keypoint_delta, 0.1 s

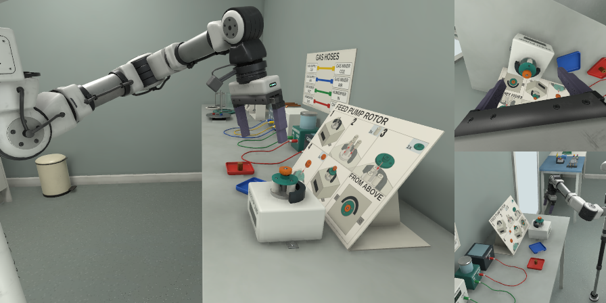R 79 145 570, 22 97 3, -59 11 80, 107. Camera 382, 0 31 95, 100 -1 0

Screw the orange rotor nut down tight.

R478493497524489506502505498
